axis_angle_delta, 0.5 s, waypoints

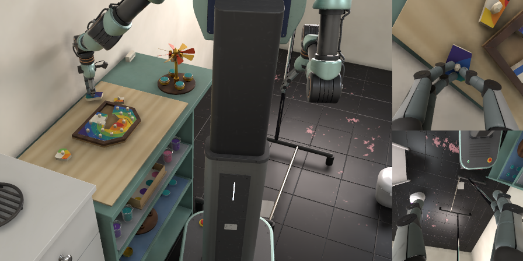R 259 -242 969, 0 0 -100, 0 100 0, 126, tips 0 -75 146, 12 74 147, -12 74 147. L 317 629 852, 0 1 -100, -90 -44 0, 5, tips 0 12 146, 12 -13 147, -12 -7 147. Base. Camera -1249 35 1955, 77 7 -63, 10 -100 1

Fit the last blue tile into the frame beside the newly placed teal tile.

right position: -0.1 0.0 0.0; rotation: 0.05 -1.00 0.00 0.1
left position: -3.8 -3.7 3.3; rotation: 0.00 -0.06 1.00 29.8; gripper: 0.0; thumb: 0.0 -0.6 -0.2; index: 0.0 0.5 -0.2; middle: 0.0 0.1 -0.1
base: 0.0 0.0 0.0
